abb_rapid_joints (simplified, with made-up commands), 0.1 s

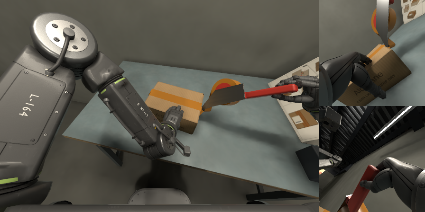R joints 139 103 -146 97 19 75 75, 397 -363 278, 35 92 -18, 7 16 98, 14, tips 26 20 104, 14 52 104, 4 42 101, -9 36 47, -18 35 43. L joints 112 -1 -129 132 21 -82 135, 401 -79 91, 41 -18 -89, -82 35 -45, 81, tips 13 10 103, 18 -87 105, 3 -90 105, -11 -90 102, -23 -88 85. Torso joints 611. Base. Head 0 50. Camera 128 -3 517, 64 0 -77, 0 -100 0
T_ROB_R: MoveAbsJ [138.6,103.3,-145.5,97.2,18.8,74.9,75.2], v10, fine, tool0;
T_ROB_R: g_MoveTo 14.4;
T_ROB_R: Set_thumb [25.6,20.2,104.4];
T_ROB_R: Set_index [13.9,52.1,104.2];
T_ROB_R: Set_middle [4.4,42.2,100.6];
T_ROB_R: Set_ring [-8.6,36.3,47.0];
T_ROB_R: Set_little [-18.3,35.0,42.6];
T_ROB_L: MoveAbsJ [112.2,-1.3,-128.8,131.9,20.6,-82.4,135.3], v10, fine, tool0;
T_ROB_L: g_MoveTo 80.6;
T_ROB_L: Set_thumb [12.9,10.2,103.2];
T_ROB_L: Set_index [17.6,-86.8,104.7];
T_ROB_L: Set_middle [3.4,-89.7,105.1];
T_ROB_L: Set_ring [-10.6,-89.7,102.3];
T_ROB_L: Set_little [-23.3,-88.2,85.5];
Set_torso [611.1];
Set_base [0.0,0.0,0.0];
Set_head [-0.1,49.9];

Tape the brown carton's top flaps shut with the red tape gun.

T_ROB_R: MoveAbsJ [139.2,103.2,-146.6,97.2,20.1,75.4,74.1], v50, fine, tool0;
T_ROB_R: g_MoveTo 0.6;
T_ROB_R: Set_thumb [14.8,62.5,82.9];
T_ROB_R: Set_index [16.6,32.6,96.9];
T_ROB_R: Set_middle [4.4,39.5,99.3];
T_ROB_R: Set_ring [-8.9,35.5,46.6];
T_ROB_R: Set_little [-17.7,34.2,43.3];
T_ROB_L: MoveAbsJ [112.0,-1.2,-128.9,131.4,21.6,-80.8,134.8], v30, fine, tool0;
T_ROB_L: g_MoveTo 71.0;
T_ROB_L: Set_thumb [12.9,10.3,103.2];
T_ROB_L: Set_index [16.9,-75.6,106.8];
T_ROB_L: Set_middle [4.3,-77.7,106.3];
T_ROB_L: Set_ring [-10.6,-90.4,102.5];
T_ROB_L: Set_little [-23.3,-88.4,85.8];
Set_base [0.1,0.0,0.0];
